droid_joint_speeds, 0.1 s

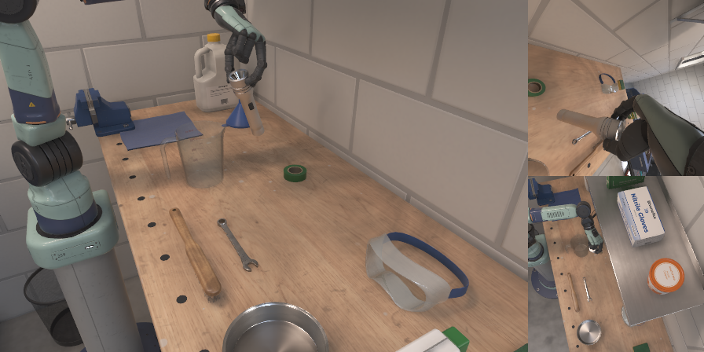R joints -29 12 54 81 128 -82 -139, 276 418 295, 24 -34 -91, 83 56 0, 35, tips 18 20 125, 23 71 126, 6 70 125, -10 43 56, -22 42 51. Camera 1003 112 518, -78 38 -51, 45 89 -2

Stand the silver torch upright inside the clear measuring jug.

[0.09, -0.69, 0.05, 0.41, 0.34, 0.20, -0.61, 0.79, 0.000, 0.000, 0.000, 0.000, 0.000, 0.000, 0.000, 0.000, 0.000, 0.000, 0.000, 0.000, 0.000, 0.000, 0.000]
